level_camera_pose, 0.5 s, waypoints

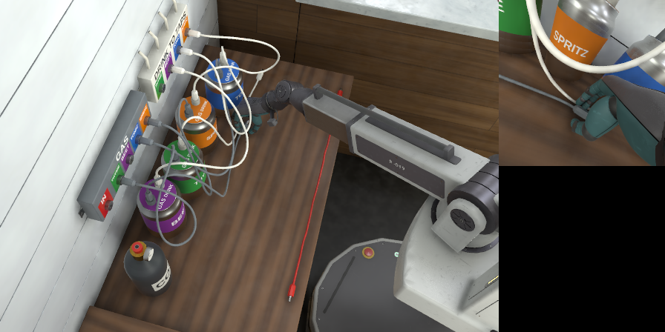R -11 1378 919, -11 98 -13, -93 -6 37, 27, tips 15 27 122, 23 68 123, 6 69 123, -9 31 78, -18 32 70. Base. Camera 2155, 0 87 49, 100 0 0
R497844480489598487407494537027t500500500i500500500m500500500r500500500l500500500 B500500500

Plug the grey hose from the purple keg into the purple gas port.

R498845480489598487407495538018t500504500i500496500m500495500r500500499l500501501
